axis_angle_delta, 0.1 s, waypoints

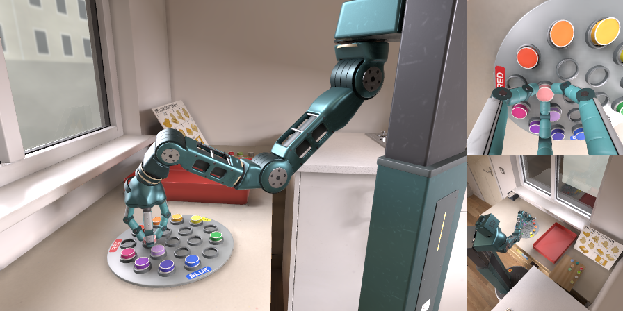R 251 535 849, 0 0 -100, -74 -67 0, 25, tips 0 -21 152, 18 10 153, -18 10 152. Base. Camera -394 735 1239, 79 -55 -27, -58 -82 -1

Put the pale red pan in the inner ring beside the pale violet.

position: 0.0 0.0 0.0; gripper: 2.7; thumb: 0.0 -0.2 0.0; index: 0.1 0.1 0.0; middle: -0.1 0.1 0.0
base: 0.0 0.0 0.0
